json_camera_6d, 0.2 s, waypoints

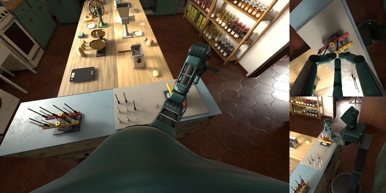R 275 -95 651, 1 53 85, -78 54 -32, 7, tips 0 -13 151, 10 6 152, -9 5 152. Base. Camera 774, 0 -53 -85
{"arm": {"position": [0.275, -0.095, 0.651], "rotation": [0.627, 0.660, -0.415, -0.779, 0.536, -0.324], "gripper": 0.007, "thumb": [0.000, -0.013, 0.151], "index": [0.010, 0.006, 0.152], "middle": [-0.009, 0.005, 0.152]}, "base": [0.000, 0.000, 0.000]}

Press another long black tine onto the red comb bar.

{"arm": {"position": [0.247, -0.121, 0.621], "rotation": [0.654, 0.643, -0.398, -0.756, 0.561, -0.337], "gripper": 0.019, "thumb": [0.000, -0.018, 0.152], "index": [0.015, 0.009, 0.152], "middle": [-0.015, 0.009, 0.153]}, "base": [0.000, 0.000, 0.000]}
